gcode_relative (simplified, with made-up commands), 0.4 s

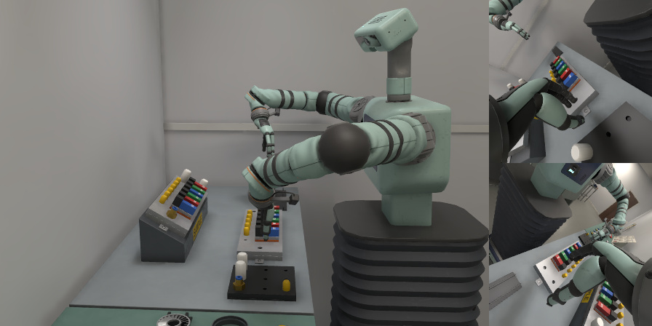R 376 -300 218, 0 0 -100, -28 96 0, 80, tips 13 -7 104, 18 86 105, 4 86 105. L 369 166 100, 2 -1 -100, 0 100 -1, 27, tips 13 -20 105, 18 -59 105, 4 -59 105. Base. Camera 344 1320 549, 7 -97 -22, -100 -7 0

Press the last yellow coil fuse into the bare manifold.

T1 G91 G1 X-0.2 Y0.4 Z0.2 A0.0 B0.0 C0.0 S80.0
T2 G91 G1 X-31.3 Y88.0 Z-12.3 A-0.1 B0.5 C-0.3 S27.9
T2 M100 (index) 0.0 -0.9 0.0
